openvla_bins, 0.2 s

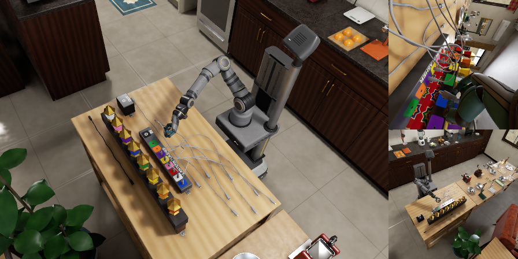R -164 25 1619, -82 52 24, 22 68 -70, 3, tips 15 27 90, 16 48 91, 6 37 53. Base. Camera 1444, 5 -60 -80

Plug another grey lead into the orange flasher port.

126 136 130 141 108 114 0 128 128 128 128 128 128 128 128 128 128 128 128
